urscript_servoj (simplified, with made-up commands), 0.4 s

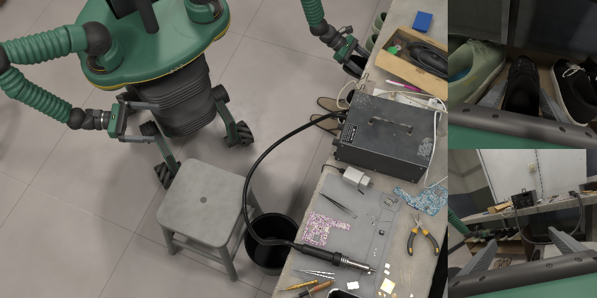R joints 88 61 32 142 56 52 3, 342 -156 657, 54 84 -10, 84 -54 -3, 110. L joints 78 87 12 80 130 42 3, 404 711 395, 74 45 -51, 52 -86 0, 67. Torso joints 332. Base. Camera 1194 -207 1949, -44 14 -89, 48 87 -10
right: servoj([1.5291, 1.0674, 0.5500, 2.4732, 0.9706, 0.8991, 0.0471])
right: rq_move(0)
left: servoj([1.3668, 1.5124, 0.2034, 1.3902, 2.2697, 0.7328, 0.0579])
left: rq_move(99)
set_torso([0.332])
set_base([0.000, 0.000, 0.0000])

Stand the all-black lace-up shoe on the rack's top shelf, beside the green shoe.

right: servoj([1.5291, 1.0683, 0.5493, 2.4724, 0.9696, 0.9000, 0.0473])
left: servoj([1.2717, 1.6240, 0.2501, 1.0834, 2.1927, 0.5782, 0.2152])
left: rq_move(119)
set_base([0.000, 0.000, -0.0002])
